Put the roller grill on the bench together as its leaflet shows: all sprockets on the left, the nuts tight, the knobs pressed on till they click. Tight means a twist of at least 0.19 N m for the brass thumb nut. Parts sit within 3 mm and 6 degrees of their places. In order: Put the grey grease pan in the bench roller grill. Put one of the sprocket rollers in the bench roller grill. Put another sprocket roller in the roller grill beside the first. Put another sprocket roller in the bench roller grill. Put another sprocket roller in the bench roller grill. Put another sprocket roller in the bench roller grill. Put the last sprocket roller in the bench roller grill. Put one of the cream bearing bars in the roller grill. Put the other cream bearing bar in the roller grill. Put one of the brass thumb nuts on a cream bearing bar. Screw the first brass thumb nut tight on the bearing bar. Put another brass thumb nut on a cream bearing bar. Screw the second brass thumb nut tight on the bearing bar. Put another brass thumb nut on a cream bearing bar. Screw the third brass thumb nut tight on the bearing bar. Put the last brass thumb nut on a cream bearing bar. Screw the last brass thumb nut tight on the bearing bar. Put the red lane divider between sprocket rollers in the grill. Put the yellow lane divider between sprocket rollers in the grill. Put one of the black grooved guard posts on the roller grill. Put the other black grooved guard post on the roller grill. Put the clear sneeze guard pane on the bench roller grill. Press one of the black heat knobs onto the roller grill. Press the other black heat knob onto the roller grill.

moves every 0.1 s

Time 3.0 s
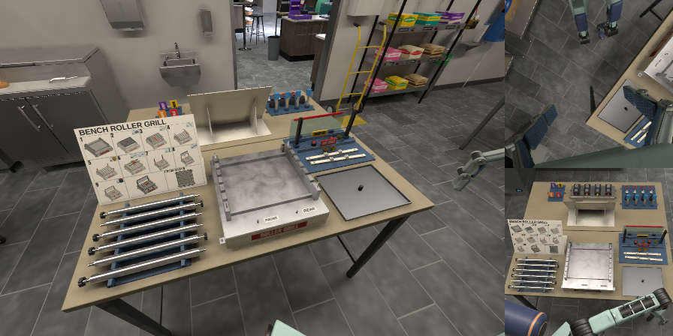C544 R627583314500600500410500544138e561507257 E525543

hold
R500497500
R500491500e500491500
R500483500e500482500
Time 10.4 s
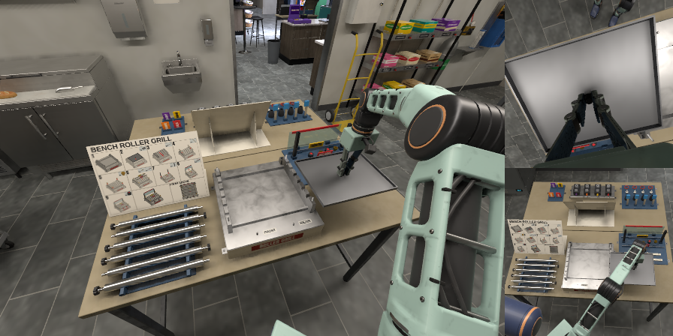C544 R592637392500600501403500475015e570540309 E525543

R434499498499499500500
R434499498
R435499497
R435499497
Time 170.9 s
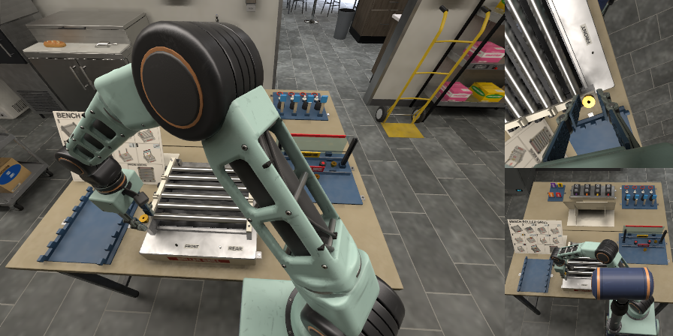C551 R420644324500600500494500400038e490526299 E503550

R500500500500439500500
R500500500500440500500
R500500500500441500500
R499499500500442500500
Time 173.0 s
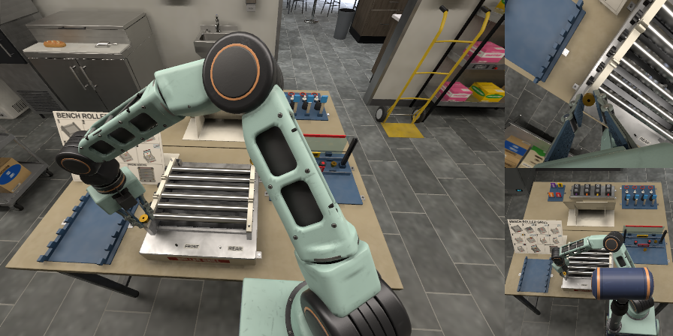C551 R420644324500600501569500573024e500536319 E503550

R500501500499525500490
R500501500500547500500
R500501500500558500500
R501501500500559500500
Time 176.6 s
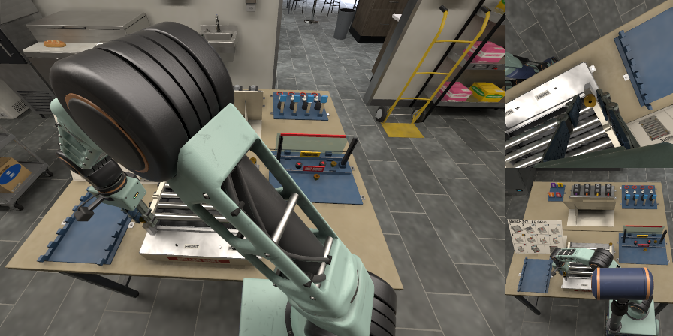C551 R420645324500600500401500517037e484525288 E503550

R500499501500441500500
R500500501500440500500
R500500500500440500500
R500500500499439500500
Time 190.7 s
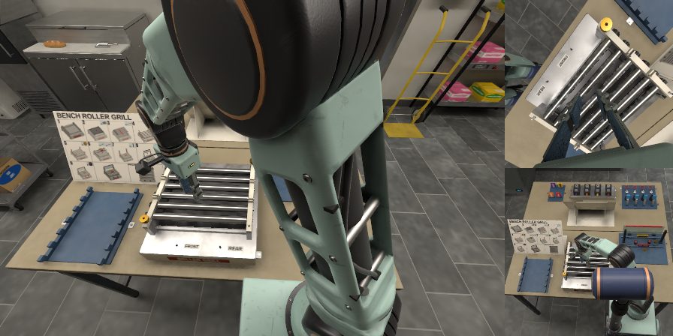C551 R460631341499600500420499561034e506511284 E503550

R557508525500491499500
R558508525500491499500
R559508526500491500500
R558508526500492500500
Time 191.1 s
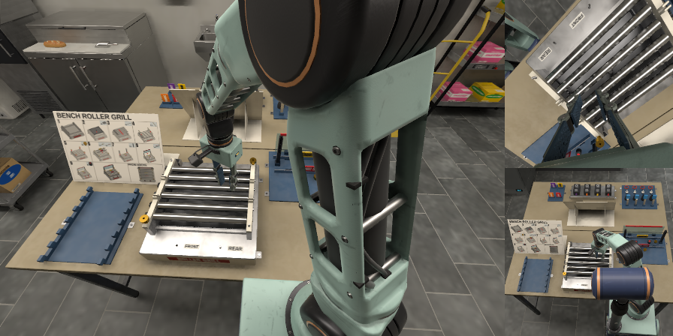C551 R482634350499600500414499551034e515510288 E503550

R558509526500492499500
R558510526500491499500
R558510526501491499500
R559511526501491499500
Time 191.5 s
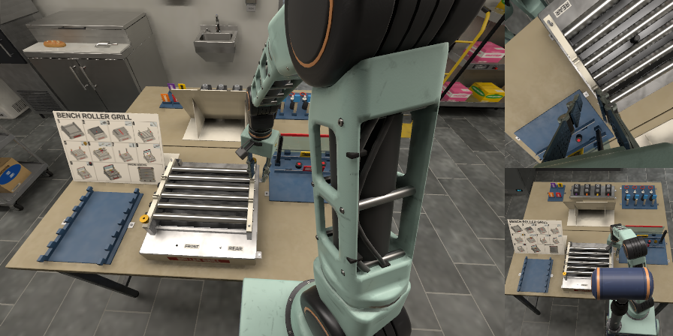C551 R508638361499600500408499539034e522512296 E503550

R556513525500491500500
R557515526500491500500
R558516526501492499500
R558515526501492499500
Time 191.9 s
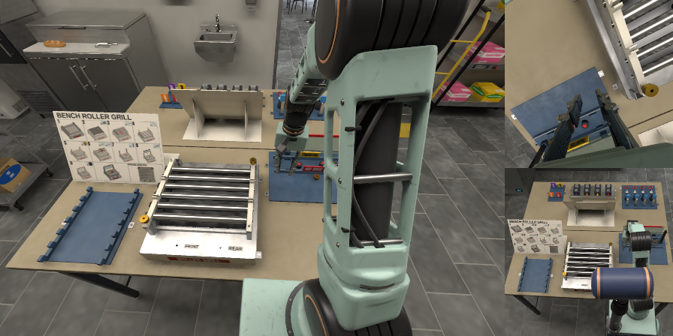C551 R534644372499600500404499527034e530517307 E503550

R557515526501491500500
R558515526501491500500
R558516526501491499500
R550516523501493499500
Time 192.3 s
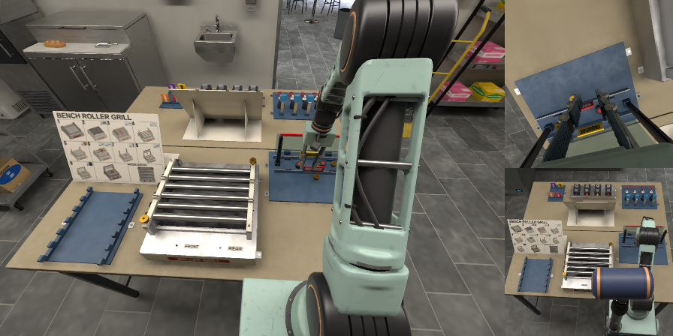C551 R562652383499600500401499512034e542526319 E503550

R539516517501495499500
R525514511501496499500
R509512505
R501509502e498505505
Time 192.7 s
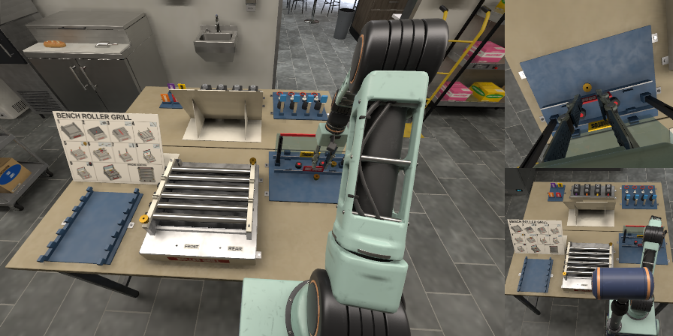C551 R574658388500600500400500506034e549532325 E503550

R499506500e496503503
R499503500
hold
hold
hold
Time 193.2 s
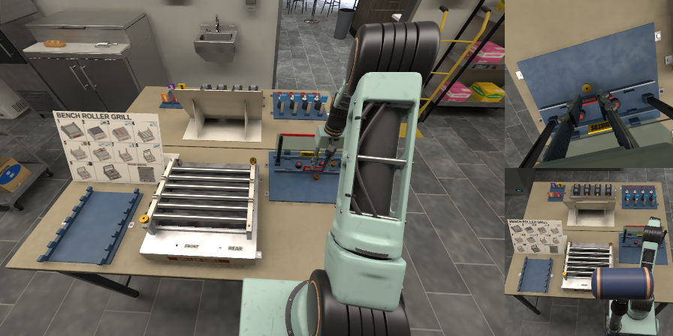C551 R574660388500600500400500506034e548533325 E503550

hold
hold
R502509497
R504518495500501501500
R503524496
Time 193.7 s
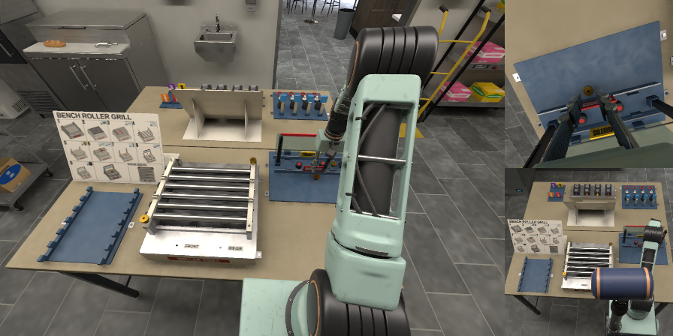C551 R575665387500600500400500507034e550535326 E503550

R501525498
R500525499
R500522500
R500514500
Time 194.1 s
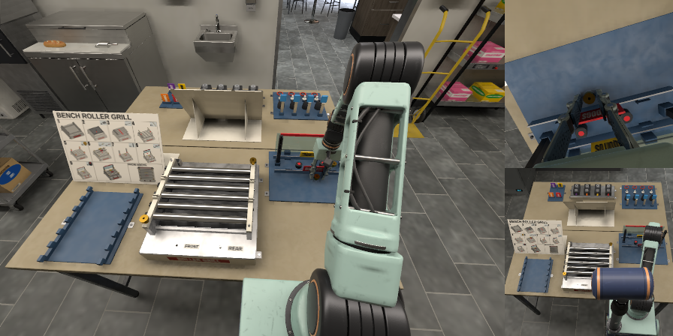C551 R575675387500600500400500507034e551540330 E503550

hold
hold
R500499500500500500481
hold
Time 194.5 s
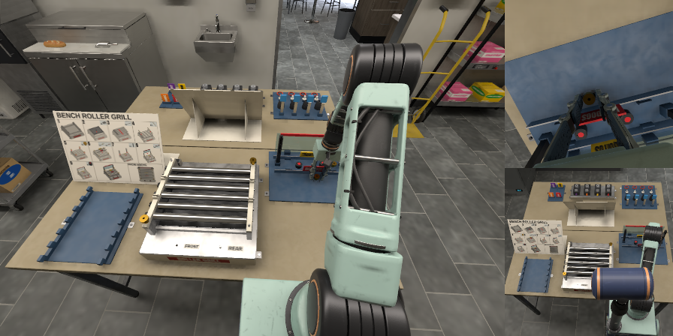C551 R575675387500600500400500507027e552541331 E503550

R500500500
hold
hold
hold
R499484500
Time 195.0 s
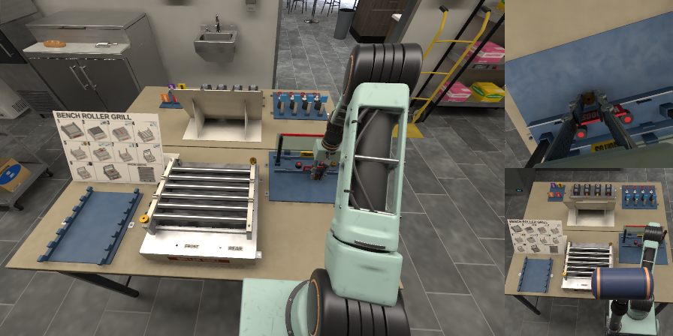C551 R575675387500600500400500507024e552541331 E503550

R496468500500497500500
R480462502500485499500
R461467504500472500500
R448475507499464500500
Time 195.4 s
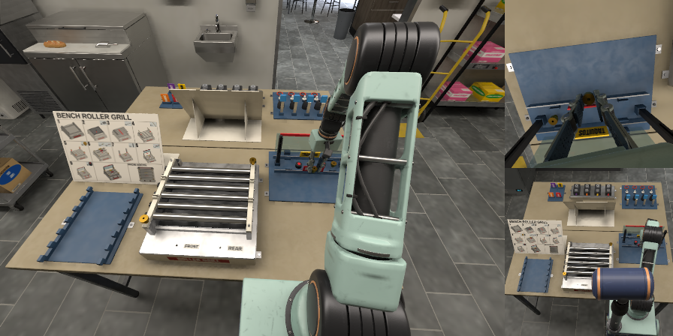C551 R566661388500600501401500485024e547532325 E503550

R446483506499462500500
R446486507500461500500
R445485507501461500500
R444485506500461500500
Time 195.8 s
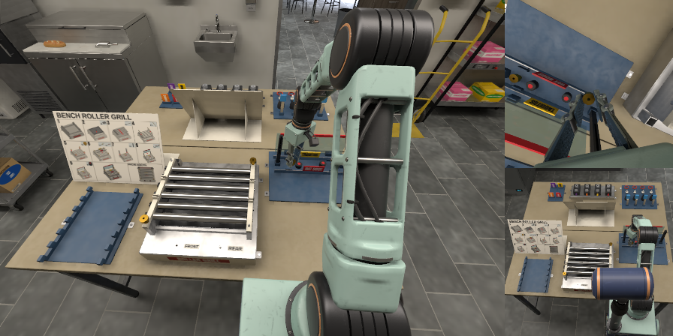C551 R545655391500600500421500438024e540529322 E503550

R446486506500462501500
R445486507500461501500
R445486507500461501500
R444486507500461500500
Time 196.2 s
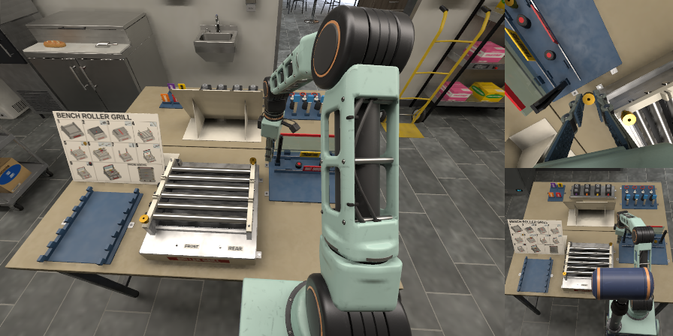C551 R519648395500600500476500403024e535529323 E503550

R445487506501461500500
R444489503501460501500
R444490499500461501500
R444491495500461500500
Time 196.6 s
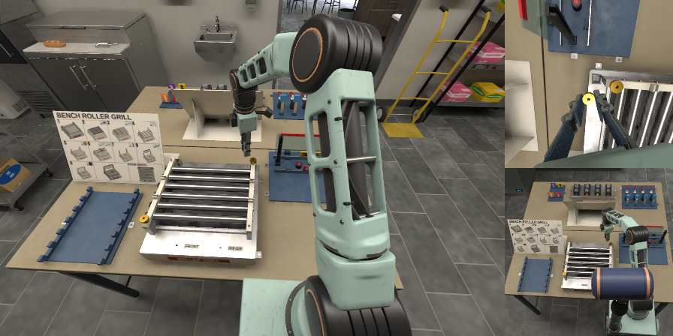C551 R494643396500600500534500406024e528533326 E503550

R446491493500462500500e479507503
R446491491500462501500
R444491491501460501500
R446491492501461501500
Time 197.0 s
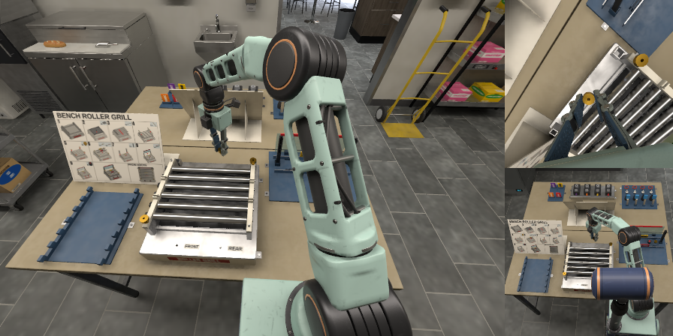C551 R470639393500600500581500441024e519537327 E503550

R446491492500462500500
R445491492500461500500
R445491493501461501500
R445491493501461501500
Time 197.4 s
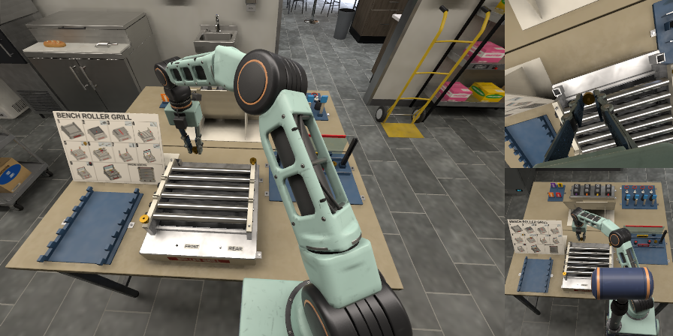C551 R447635390500600500600500495024e508545330 E503550

R446492492500462501500
R453496493500467500500
R466500495501475500500
R481504497501486501500
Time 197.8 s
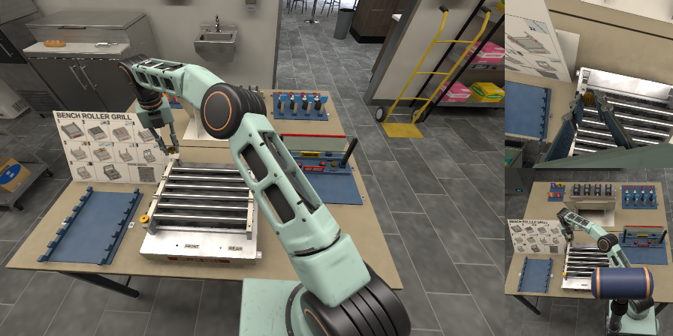C551 R427633387500600500590500543024e493558329 E503550

R493508500
R499507501
R500505501500500500500
R500502500
